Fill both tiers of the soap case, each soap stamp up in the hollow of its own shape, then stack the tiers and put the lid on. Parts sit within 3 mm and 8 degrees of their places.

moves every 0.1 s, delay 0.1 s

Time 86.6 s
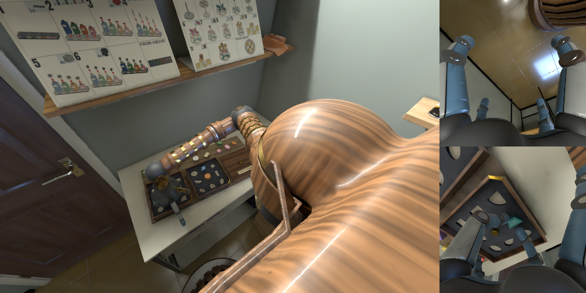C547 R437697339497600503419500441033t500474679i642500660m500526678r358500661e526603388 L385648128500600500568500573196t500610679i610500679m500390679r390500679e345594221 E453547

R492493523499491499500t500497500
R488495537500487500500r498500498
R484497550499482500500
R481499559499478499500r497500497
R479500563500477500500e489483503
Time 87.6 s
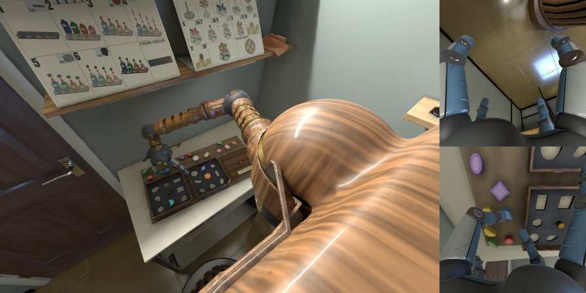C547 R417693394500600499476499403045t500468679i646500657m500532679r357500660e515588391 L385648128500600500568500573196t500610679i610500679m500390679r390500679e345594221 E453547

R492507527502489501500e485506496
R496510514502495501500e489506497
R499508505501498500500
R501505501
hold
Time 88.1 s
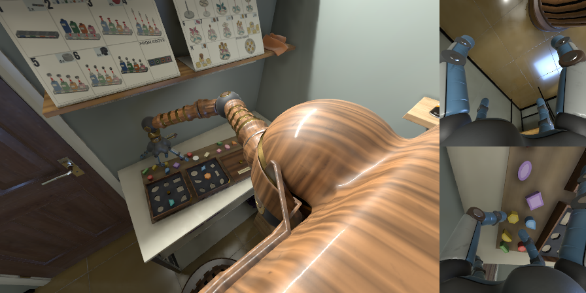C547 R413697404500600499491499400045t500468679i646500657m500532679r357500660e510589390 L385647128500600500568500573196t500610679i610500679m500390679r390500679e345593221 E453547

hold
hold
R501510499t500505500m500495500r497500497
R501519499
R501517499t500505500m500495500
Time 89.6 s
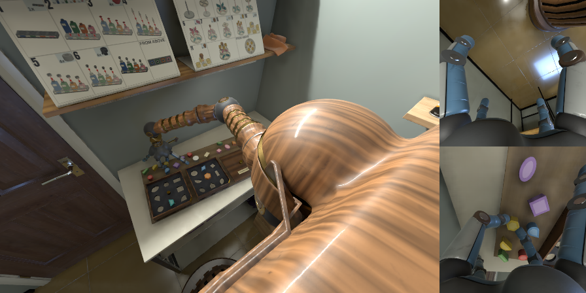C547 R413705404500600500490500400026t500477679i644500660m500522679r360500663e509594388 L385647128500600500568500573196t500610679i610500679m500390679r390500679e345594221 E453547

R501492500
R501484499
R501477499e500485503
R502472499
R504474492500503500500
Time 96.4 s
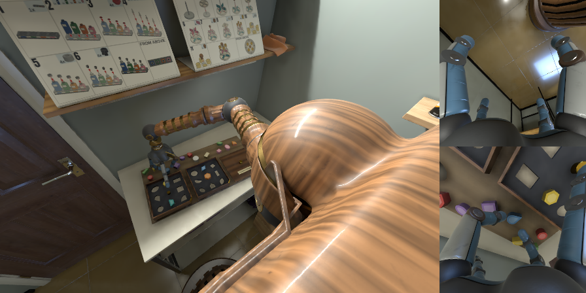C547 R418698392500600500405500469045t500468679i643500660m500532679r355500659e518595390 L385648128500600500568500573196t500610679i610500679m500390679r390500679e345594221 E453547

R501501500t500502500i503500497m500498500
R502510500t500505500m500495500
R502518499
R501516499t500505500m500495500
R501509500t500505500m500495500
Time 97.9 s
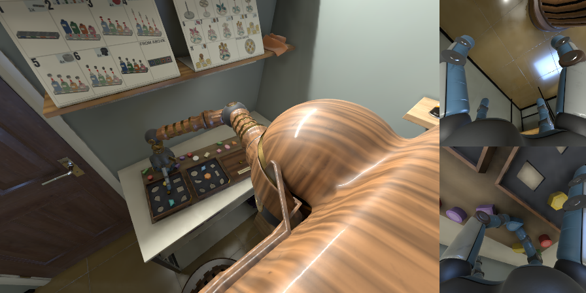C547 R418705392500600500405500469026t500477679i640500663m500523679r357500661e517600388 L385648128500600500568500573196t500610679i610500679m500390679r390500679e345594221 E453547

R501484500
R501476499e499486504
R501473498e499484504
R501477495500497500500e499488503
R501483490500493500500
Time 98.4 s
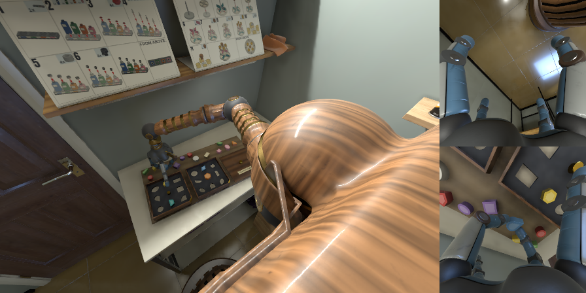C547 R418693391499600501406500467026t500477679i639500664m500523679r359500662e519593391 L385648128500600500568500573196t500610679i610500679m500390679r390500679e345594221 E453547

R499490479500486500500
R498494468500479499500
R497498455500472499500e486495499
R496499447499467500500e483496498
R496499444499464500500e480497497
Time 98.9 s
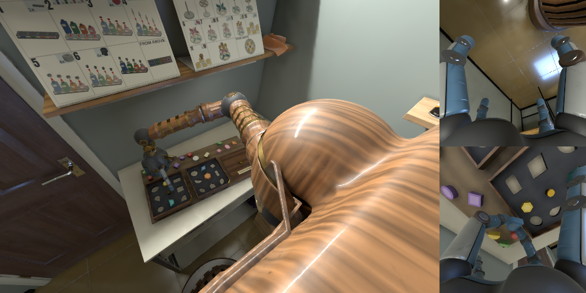C547 R416690374500600501425500434026t500477679i639500664m500522679r359500662e516590391 L385648128500600500568500573196t500610679i610500679m500390679r390500679e345594221 E453547

R496499446500465500500e477497496
R497501453500470500500e479498496
R498502463499476500500
R500505476499484499500
R501509486499492500500m500499499
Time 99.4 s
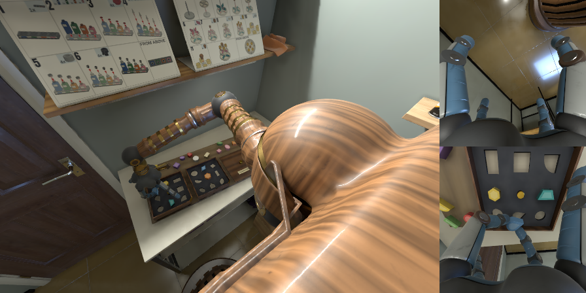C547 R414691349500600500473500404026t500477679i639500664m500523679r359500662e506588389 L385648128500600500568500573196t500610679i610500679m500390679r390500679e345594221 E453547

R501512494499497500500
R501513499
R501511500m500499500
R502508500
R502505500
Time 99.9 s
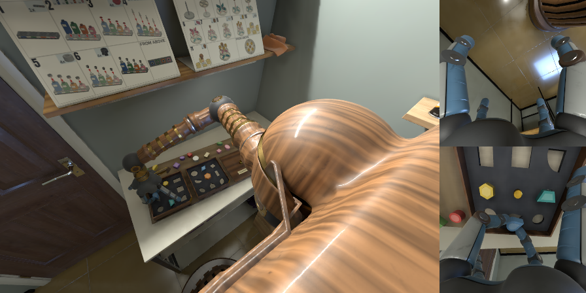C547 R414698347500600500477500403026t500477679i639500664m500523679r359500662e504592388 L385648128500600500568500573196t500610679i610500679m500390679r390500679e345594221 E453547

R501502500
R501500500
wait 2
R502501500
R502504500
R502505500
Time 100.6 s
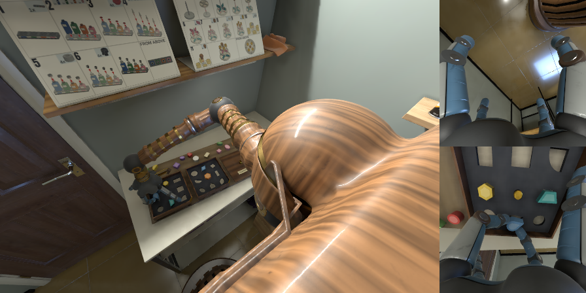C547 R414699347500600500477500403026t500477679i639500664m500523679r359500662e504594387 L385648128500600500568500573196t500610679i610500679m500390679r390500679e345594221 E453547

R501505500
R501504500
R501504500
Re496499499
hold
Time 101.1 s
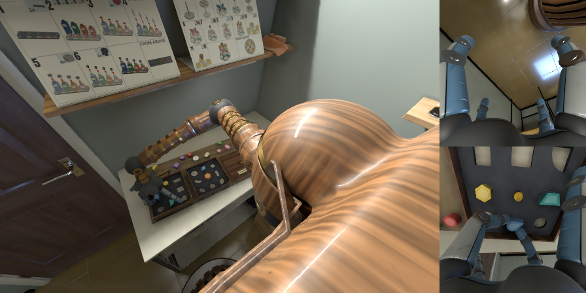C547 R414703347500600500477500403026t500477679i639500664m500523679r359500662e503595387 L385648128500600500568500573196t500610679i610500679m500390679r390500679e345594221 E453547

R502499500
hold
hold
hold
R501500500i503500498m500499500
R501500500500499501500t500499500i501500500m500499500
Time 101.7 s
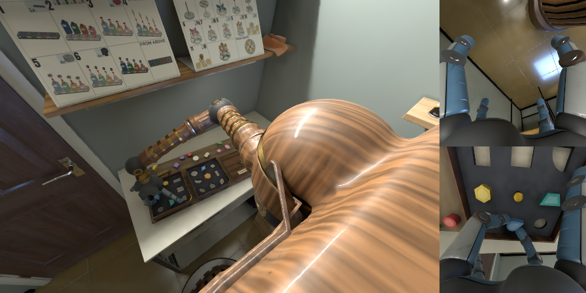C547 R414703347500600500477500403026t500477679i639500664m500523679r359500662e503595387 L385648128500600500568500573196t500610679i610500679m500390679r390500679e345594221 E453547

R501499500m500501500
R502496500t500498500i499500501m500502500
R501486500t500498500m500503500
R501478500t500495500i502500498m500505500r499500499
R500480504500503500500i505500496r497500497
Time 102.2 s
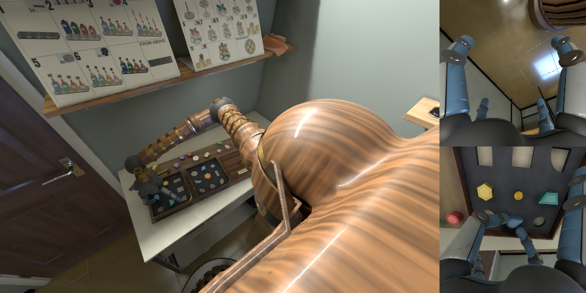C547 R414699347499600500478500402031t500475679i639500664m500525679r359500662e504593387 L385648128500600500568500573196t500610679i610500679m500390679r390500679e345594221 E453547

R498487509500509499500i506500495r496500497
R495493518500518499500i505500496
R491496529500526500500r498500498e501502500
R488498539500535500500i501500499e500504499
R485498546500542501500e498507498
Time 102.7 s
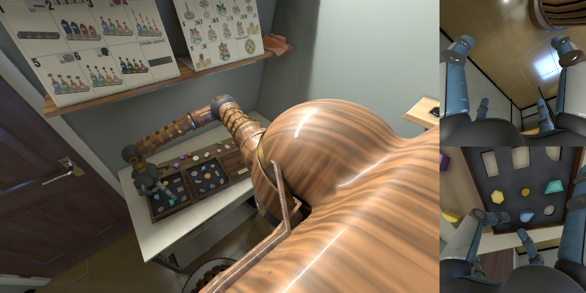C547 R410693357500600500447500415038t500471679i644500659m500529679r355500658e505591389 L385648128500600500568500573196t500610679i610500679m500390679r390500679e345594221 E453547

R484499548500544501500i502500498
R484499549501544500500
R484499548501545500500e486508494
R484500547501544501500i503500497e485505494
R487501541501537501500e484505494
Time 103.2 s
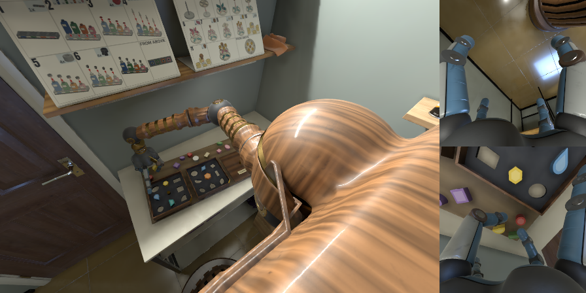C547 R401693384501600499401500486038t500471679i644500660m500529679r354500657e502596386 L385648128500600500568500573196t500610679i610500679m500390679r390500679e345594221 E453547

R490503532501529501500e485505494
R493507520502519501500
R497509511502511500500
R500508505
R501504501501500501500
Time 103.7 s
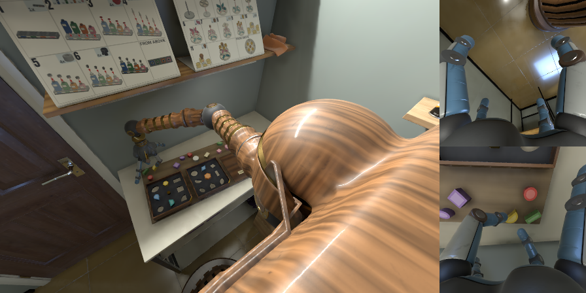C547 R396697397501600500404501529038t500471679i643500660m500529679r354500657e496598384 L385648128500600500568500573196t500610679i610500679m500390679r390500679e345594221 E453547

R501502499
hold
hold
hold
R501509500t500505500i503500498m500494500
R502518500
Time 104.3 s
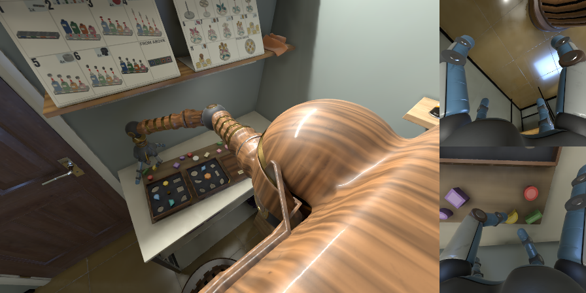C547 R396698398500600500404500528038t500471679i643500660m500529679r354500657e496599383 L385648128500600500568500573196t500610679i610500679m500390679r390500679e345594221 E453547

R502517499t500505500m500494500
R501509500t500505500m500494499
R501503500t500505500m500494499
R502500500t500505500m500494500
Rt500505500m500495500
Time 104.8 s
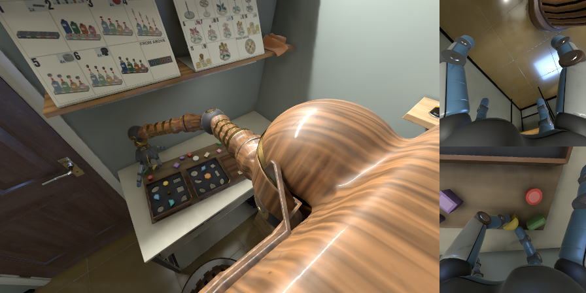C547 R396705397500600500404500528021t500479679i646500657m500520679r354500657e495603381 L385648128500600500568500573196t500610679i610500679m500390679r390500679e345594221 E453547

Rt500501499i499500501m500499499r501500501
Ri498500502m500499498r502500502
Ri497500503r503500503
Ri497500503
Rr502500502
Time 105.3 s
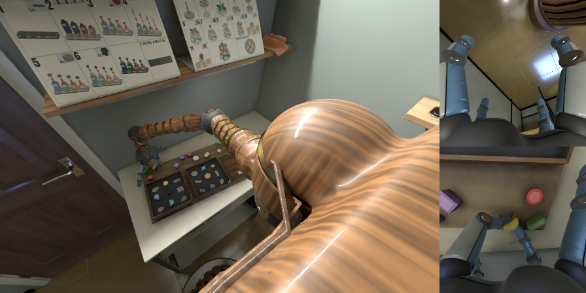C547 R396705398500600500404500528019t500480679i644500659m500519679r356500659e495603381 L385648128500600500568500573196t500610679i610500679m500390679r390500679e345594221 E453547

R501498500i499500500
R501492500i500500499r501500501
R501484500i500500499
R502476500i500500501e500488504
R503473499r499500499e500485505
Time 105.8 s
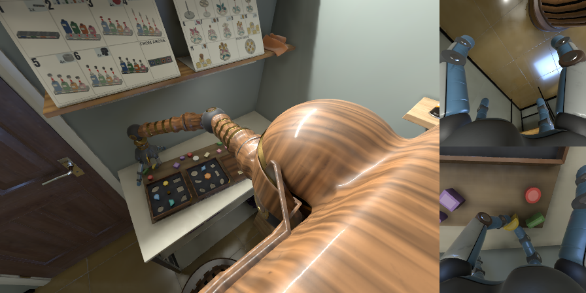C547 R396702398500600500404500528019t500480679i642500660m500519679r358500661e496602382 L385648128500600500568500573196t500610679i610500679m500390679r390500679e345594221 E453547

R506477498500497500500e503488505
R511485496499493500500e508493505
R523490493499485500500i500500499r501500501e519494508
R535493489500476500500i501500499
R547496485500468500500i500500499r501500501
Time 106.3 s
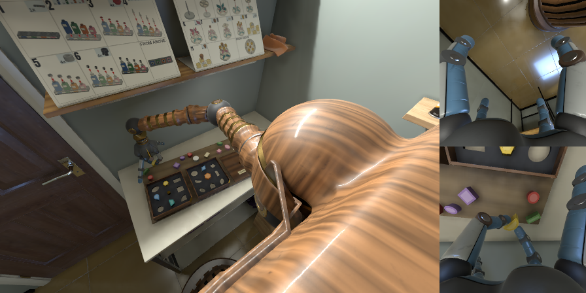C547 R401691396500600500401500515019t500480679i641500662m500519679r357500660e503595387 L385648128500600500568500573196t500610679i610500679m500390679r390500679e345594221 E453547

R555499482499462499500r499500499e546494510
R558499481499459499500e547489509
R558499480499459499500e547489506
R557500480499459499500e546487504
R557500480499459499500e544484502
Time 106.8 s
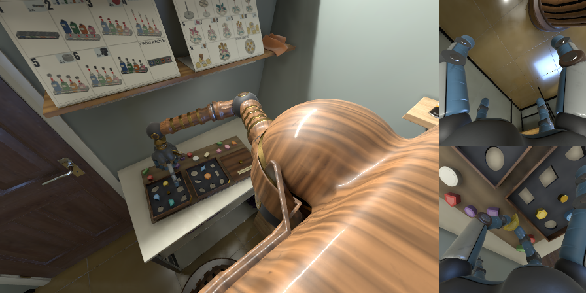C547 R430690386499600501416500446019t500480679i641500661m500519679r359500662e531590392 L385648128500600500568500573196t500610679i610500679m500390679r390500679e344594221 E453547

R557500481499459499500e544485499
R556500481499460499500e542484497
R549502483499466499500e534483497
R539505486499473499500
R526508491499482499500
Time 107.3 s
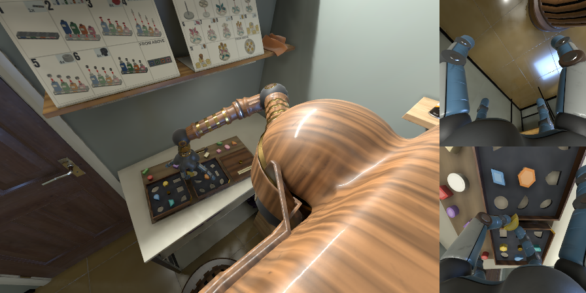C547 R459691375499600501476500403019t500480679i641500661m500519679r359500662e555580391 L385647128500600500568500573196t500610679i610500679m500390679r390500679e344594221 E453547

R514510496500490499500
R506513497
R502514498
R501511500m500498499
R501508500500500500500
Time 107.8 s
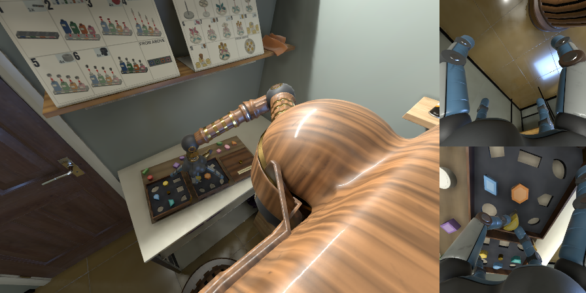C547 R467697373500600500495500400019t500480679i641500661m500519679r359500662e560581390 L385647128500600500568500573196t500610679i610500679m500390679r390500679e344594221 E453547

R501504499
R501502499
hold
hold
hold
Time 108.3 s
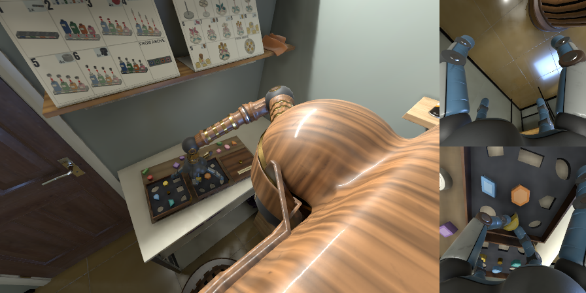C547 R467700373500600500495500400019t500480679i641500661m500519679r359500662e559583390 L385647128500600500568500573196t500610679i610500679m500390679r390500679e344594221 E453547

hold
R501501499
R501503499
R500505499
R500505499
R501505500
R501504500
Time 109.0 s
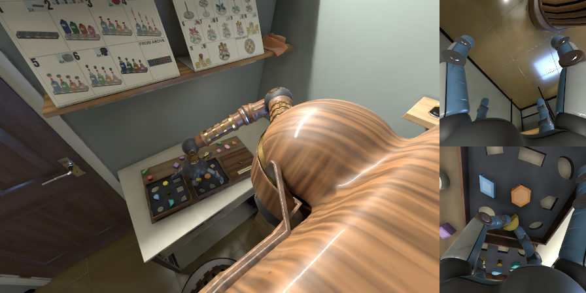C547 R467702373500600500495500400019t500480679i641500661m500519679r359500662e559585390 L385647128500600500568500573196t500610679i610500679m500390679r390500679e344594221 E453547

R501502499
hold
hold
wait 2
R501500499500499500500r498500498
Rt500501500m500499500r499500499
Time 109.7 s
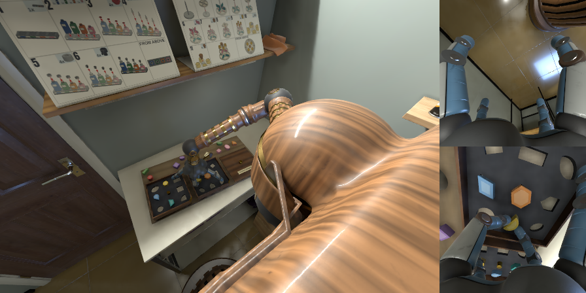C547 R467703373500600500495500400019t500480679i641500661m500519679r359500662e559586390 L385647128500600500568500573196t500610679i610500679m500390679r390500679e344594221 E453547

R501498500t500499500m500501500r499500500
R500496500t500498500m500502500
R500487499t500497500m500502500r499500499
R501478500t500497500i501500500m500504500r498500499
R502479503500503500500t500492500i503500498m500508500r497500498
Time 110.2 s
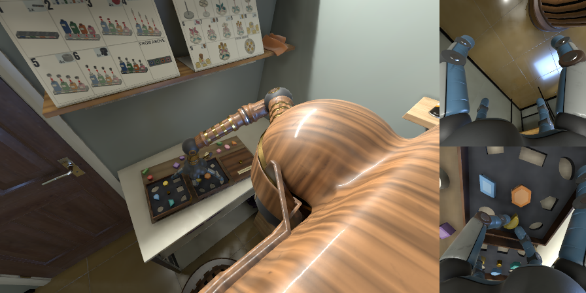C547 R467701372500600500496500400023t500478679i641500661m500520679r359500662e559584390 L385647128500600500568500573196t500610679i610500679m500390679r390500679e344594221 E453547

R503485506500508500500t500492500i503500498m500509500r497500497
R504490515500517500500r497500497e508498498
R505493524500526500500i502500498e510502497
R507497531500536500500m500502500e512506496
R509499537500542500500e512510495
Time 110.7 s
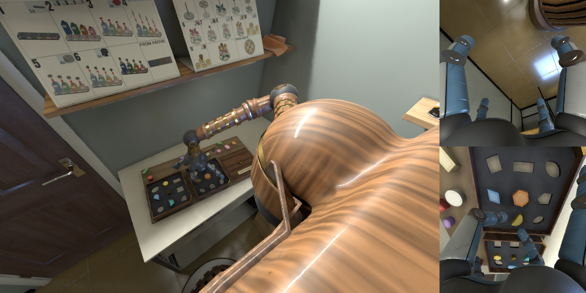C547 R469693380500600500471500404041t500470679i645500658m500530679r355500658e564581389 L385648128500600500568500573196t500610679i610500679m500390679r390500679e344594221 E453547

R509500539500544500500e512514494
R509500539500544500500e508513495
R509499539501544500500e506511496
R509499539501545500500e504512496
R509499539501544500500e501512497
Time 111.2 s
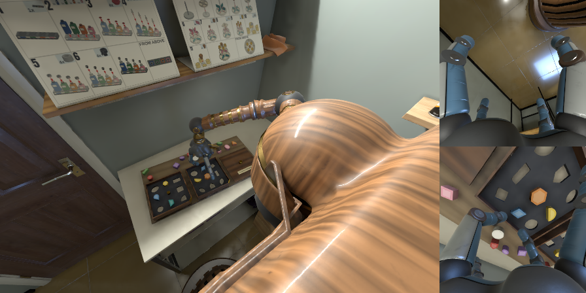C547 R473693401500600499408500460042t500469679i646500657m500531679r355500658e570587386 L385647128500600500568500573196t500610679i610500679m500390679r390500679e344594221 E453547

R508500538501543500500e498511498
R508502533501537500500e496510499
R506504526501530500500e495509500
R504506516501520500500
R502507508501510500500
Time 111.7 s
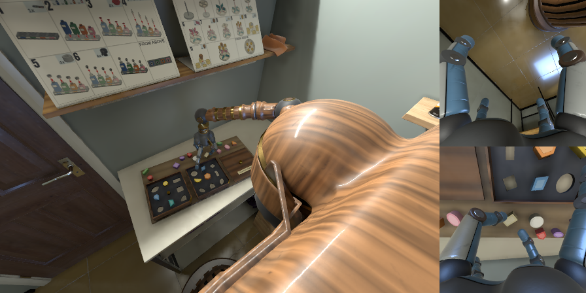C547 R477694421500600499406500535042t500469679i646500657m500531679r354500658e570593384 L385647128500600500568500573196t500610679i610500679m500390679r390500679e344594221 E453547

R501506503501504500500
R501504500
R500502499
R500500499
hold
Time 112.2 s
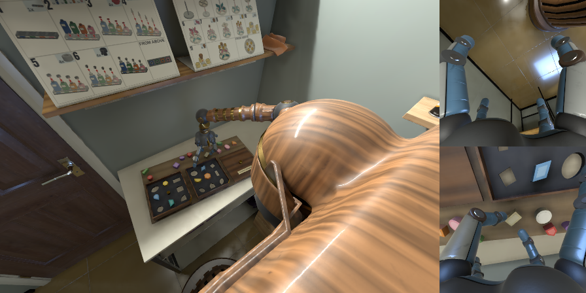C547 R478697424500600500410500544042t500469679i646500657m500531679r354500658e570595384 L385647128500600500568500573196t500610679i610500679m500390679r390500679e344594221 E453547

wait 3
R500499498
hold
R500499499
hold
hold
R500509499t500503500m500497500
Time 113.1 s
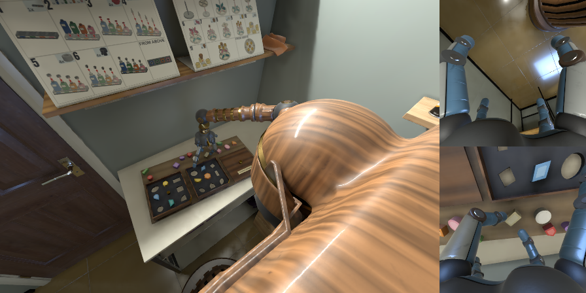C547 R478697423500600500410500544042t500469679i646500657m500531679r354500658e569595384 L385647128500600500568500573196t500610679i610500679m500390679r390500679e344594221 E453547

R501518499t500505500m500495500
R501516499t500505500
R501509499t500505500m500495500
R501504499t500505500m500495500
R501500499t500505500m500495500
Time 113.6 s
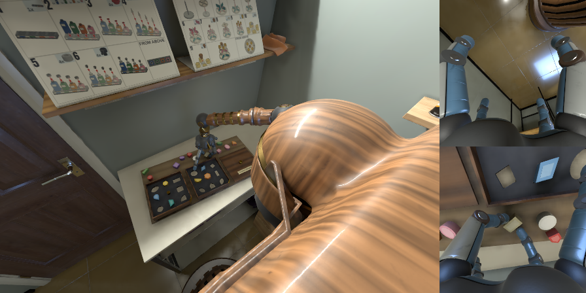C547 R478704423500600500410500544029t500476679i646500657m500525679r354500658e568599383 L385647128500600500568500573196t500610679i610500679m500390679r390500679e344594221 E453547

Rt500505500m500495500
Rt500505500m500495500
Rt500501499i500500501m500498499
Ri498500502r502500502
Ri497500503r503500502
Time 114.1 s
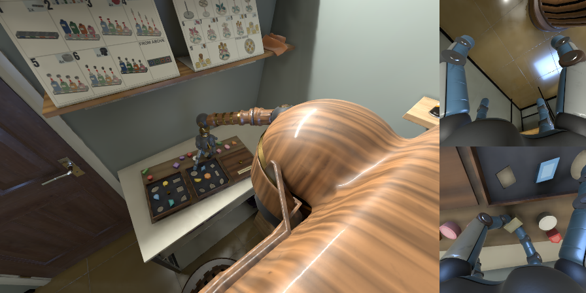C547 R478704423500600500410500544023t500480680i646500657m500522680r355500658e568600383 L385647128500600500568500573196t500610679i610500679m500390679r390500679e344594221 E453547

Ri497500503r503500503
R500498499
R500492499e498494502
R501484499i500500499r500500499e500489503
R501476499e502487503
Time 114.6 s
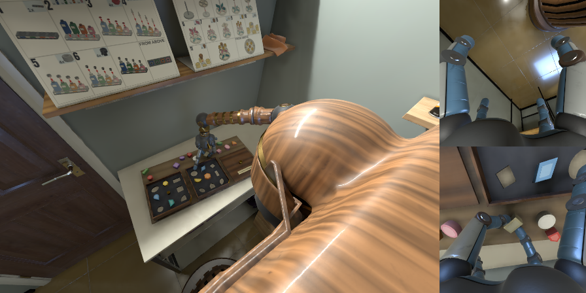C547 R478702423500600500410500544023t500479679i643500661m500522679r357500661e568599384 L385648128500600500568500573196t500610679i610500679m500390679r390500679e344594221 E453547

R500473498e502487503
R497477495500501500500
R492484491500503500500
R485491481500507500500
R477494472500511500500e486503504
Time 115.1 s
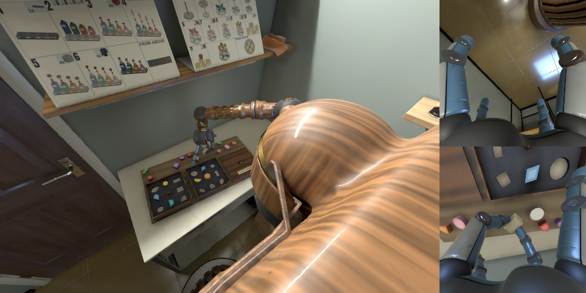C547 R474691419500600501413500549023t500479679i638500664m500522679r362500664e569593385 L385648128500600500568500573196t500610679i610500679m500390679r390500679e344594221 E453547

R468497462500514500500e479507505
R462498455499516500500e474512505
R460499452499517500500e469514505
R460499453500517500500e466514504
R460500452500517500500e464515503
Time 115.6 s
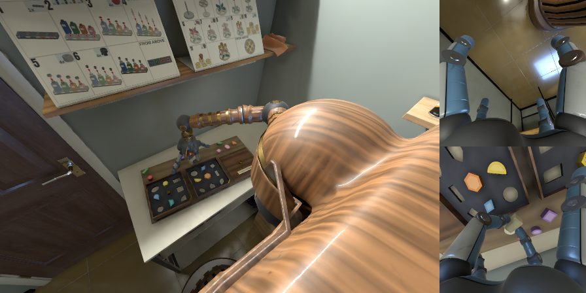C547 R456690398500600500430500571023t500479679i638500664m500522679r362500664e559597387 L385648128500600500568500573196t500610679i610500679m500390679r390500679e344594221 E453547

R462500453500517500500e462517501
R467501459500514501500e466517499
R474502468500511501500e472514498
R484505479499508501500e480512497
R492507489499504501500e488507498
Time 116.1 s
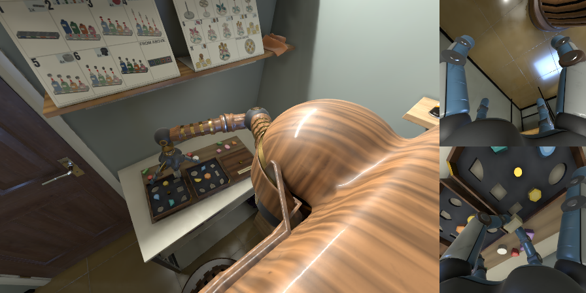C547 R437691376500600500451500587023t500479679i638500664m500522679r362500664e541605387 L385648128500600500568500573196t500610679i610500679m500390679r390500679e345594221 E453547

R497510495e493506498
R500513498500500500500e496508497
R501512500
R501508500
R501504500
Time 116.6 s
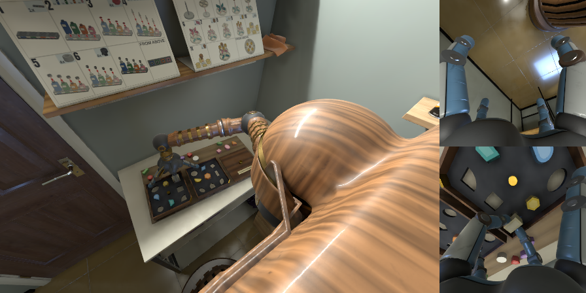C547 R436698374500600500454500589023t500479679i638500664m500522679r362500664e538610386 L385648128500600500568500573196t500610679i610500679m500390679r390500679e345594221 E453547

R502502500
hold
hold
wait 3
R501500500500501500500
hold
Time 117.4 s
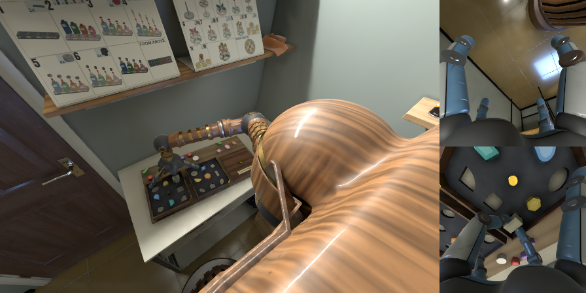C547 R436699375500600500454500589023t500479679i638500664m500522679r362500664e538610386 L385648128500600500568500573196t500610679i610500679m500390679r390500679e345594221 E453547

hold
hold
R501501499
R501504499500499500500
R501505499
R501505500
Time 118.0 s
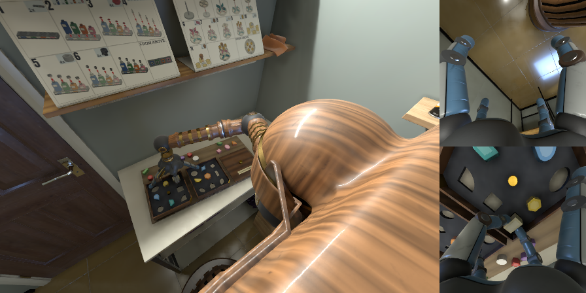C547 R436700374500600500454500589023t500479679i638500664m500522679r362500664e538611386 L385648128500600500568500573196t500610679i610500679m500390679r390500679e345594221 E453547

R501503500
hold
hold
R501501500t500501500i503500498r497500498
R501501500500499500500t500499500i501500500r499500500
